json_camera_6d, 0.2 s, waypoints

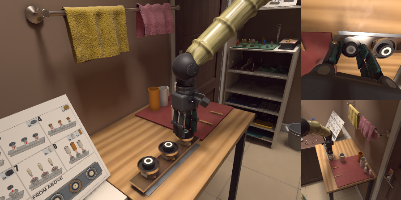R 127 105 718, 6 91 41, -82 28 -49, 47. Camera 1315, -6 -91 -41
{"arm": {"position": [0.127, 0.105, 0.718], "rotation": [0.562, 0.309, -0.767, -0.825, 0.279, -0.492], "gripper": 0.047}}

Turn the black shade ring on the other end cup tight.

{"arm": {"position": [0.127, 0.106, 0.718], "rotation": [0.891, 0.136, -0.432, -0.449, 0.393, -0.802], "gripper": 0.047}}
